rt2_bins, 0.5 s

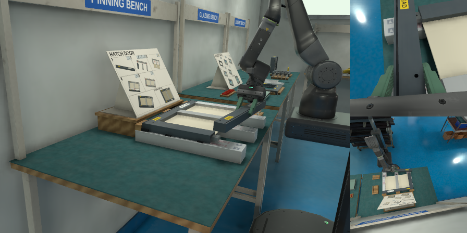R 328 231 909, 8 73 -68, 99 -10 0, 45. Base. Camera 86 1376 1202, 42 -87 -28, -90 -44 4

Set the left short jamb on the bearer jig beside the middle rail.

0 119 112 100 127 129 147 175 128 128 128
